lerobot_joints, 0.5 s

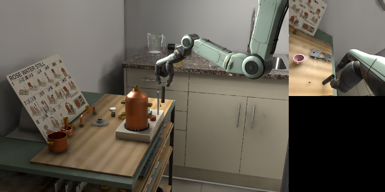R joints 30 0 105 3 -65 -4, 541 -229 978, 5 -3 -100, 90 -44 6, 17, tips 20 31 148, 20 82 150, 8 52 90, -13 48 79. Torso joints 838. Base. Camera 222 1445 1504, 23 -91 -33, -97 -24 1
{"j1.pos": 29.5, "j2.pos": 0.3, "j3.pos": 105.1, "j4.pos": 2.6, "j5.pos": -65.0, "j6.pos": -3.9, "grip.pos": 15, "thumb_x.pos": 19.6, "thumb_y.pos": 30.8, "thumb_z.pos": 148.4, "index_x.pos": 20.0, "index_y.pos": 81.8, "index_z.pos": 150.1, "middle_x.pos": 8.3, "middle_y.pos": 52.2, "middle_z.pos": 89.8, "ring_x.pos": -13.4, "ring_y.pos": 48.1, "ring_z.pos": 79.3, "t1.pos": 837.6, "forward.pos": 0.0, "left.pos": 0.0, "turn_left.pos": 0.0}

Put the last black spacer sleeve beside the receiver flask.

{"j1.pos": 29.6, "j2.pos": 0.0, "j3.pos": 101.1, "j4.pos": 2.7, "j5.pos": -60.7, "j6.pos": -4.2, "grip.pos": 15, "thumb_x.pos": 19.7, "thumb_y.pos": 30.2, "thumb_z.pos": 149.2, "index_x.pos": 19.6, "index_y.pos": 82.1, "index_z.pos": 150.1, "middle_x.pos": 8.3, "middle_y.pos": 52.2, "middle_z.pos": 89.9, "ring_x.pos": -13.4, "ring_y.pos": 48.1, "ring_z.pos": 79.5, "t1.pos": 837.6, "forward.pos": -0.1, "left.pos": 0.0, "turn_left.pos": 0.0}
